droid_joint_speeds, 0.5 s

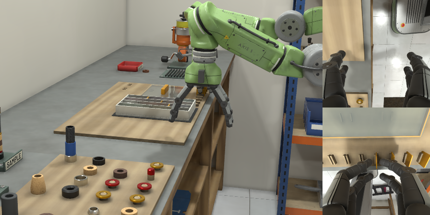R joints 10 -22 83 39 125 140 -148, 444 -265 838, -16 1 -99, -10 -99 0, 14, tips 19 -15 147, 18 15 147, -18 15 146, -18 -15 147. L joints 3 -23 66 73 113 156 104, 448 216 870, 0 0 -100, -99 10 0, 126, tips 18 74 147, 18 -74 147, -18 -74 146, -18 74 147. Torso joints 689. Base. Camera 428 1561 1262, 9 -96 -26, -99 -10 3

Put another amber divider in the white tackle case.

[0.00, 0.00, 0.00, 0.00, 0.00, 0.00, 0.00, 0.99, 0.000, 0.014, 0.000, 0.000, -0.014, 0.000, 0.000, -0.010, 0.000, 0.000, 0.012, 0.000, 0.00, 0.00, 0.00, 0.00, 0.00, 0.00, 0.00, 0.00, 0.000, 0.000, 0.000, 0.000, 0.000, 0.000, 0.000, 0.000, 0.000, 0.000, 0.000, 0.000, 0.000, 0.000, 0.000, 0.000]
